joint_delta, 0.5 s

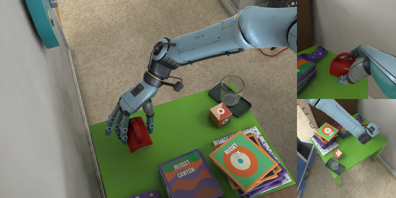R joints 96 56 21 54 -117 -56 85, 343 -828 551, 31 14 -94, 78 -60 17, 70, tips 21 20 151, 30 107 152, 1 108 155, -17 143 139, -36 130 118. Camera 780 -484 1448, -50 -33 -80, -46 88 -8

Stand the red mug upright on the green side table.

R487391614527570612238486t502528496i499482500m500490500r500500500l499502498
